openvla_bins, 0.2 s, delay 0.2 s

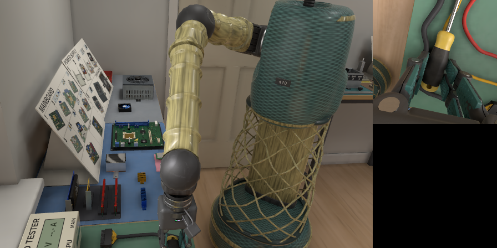R -31 300 757, -8 89 46, -98 3 -21, 32. Base. Camera 638, 7 -89 -45

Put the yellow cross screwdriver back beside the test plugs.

128 128 128 128 128 128 104 128 128 128
